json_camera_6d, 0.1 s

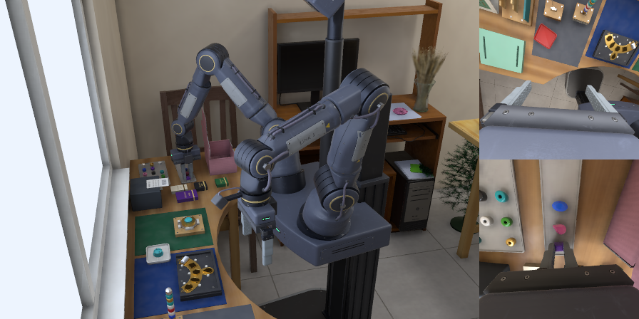R -211 65 1932, 3 88 47, 92 -21 32, 17. L 39 195 1099, 3 88 47, -36 -42 83, 110. Base. Camera 972, -3 -88 -47
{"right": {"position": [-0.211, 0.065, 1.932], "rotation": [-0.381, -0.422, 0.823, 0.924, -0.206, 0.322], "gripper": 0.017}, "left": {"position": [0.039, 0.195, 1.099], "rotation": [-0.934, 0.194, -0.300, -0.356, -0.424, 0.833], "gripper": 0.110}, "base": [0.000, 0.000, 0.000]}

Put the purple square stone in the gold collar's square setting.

{"right": {"position": [-0.211, 0.049, 1.913], "rotation": [-0.381, -0.422, 0.823, 0.924, -0.204, 0.323], "gripper": 0.000}, "left": {"position": [0.039, 0.195, 1.099], "rotation": [-0.934, 0.196, -0.299, -0.356, -0.425, 0.832], "gripper": 0.110}, "base": [0.000, 0.000, 0.000]}
